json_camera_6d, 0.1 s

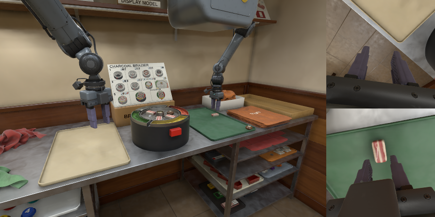R 391 -5 1257, 1 95 30, 43 26 -86, 38. L -231 50 619, 2 95 30, 58 -25 77, 44. Base. Camera 448, -1 -95 -30
{"right": {"position": [0.391, -0.005, 1.257], "rotation": [0.903, -0.140, 0.407, 0.430, 0.263, -0.864], "gripper": 0.038}, "left": {"position": [-0.231, 0.050, 0.619], "rotation": [-0.812, -0.162, 0.561, 0.584, -0.253, 0.771], "gripper": 0.044}, "base": [0.000, 0.000, 0.000]}

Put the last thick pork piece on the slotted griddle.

{"right": {"position": [0.394, -0.005, 1.261], "rotation": [0.904, -0.140, 0.404, 0.427, 0.264, -0.865], "gripper": 0.038}, "left": {"position": [-0.231, 0.050, 0.619], "rotation": [-0.812, -0.162, 0.561, 0.584, -0.253, 0.771], "gripper": 0.044}, "base": [0.000, 0.000, 0.000]}
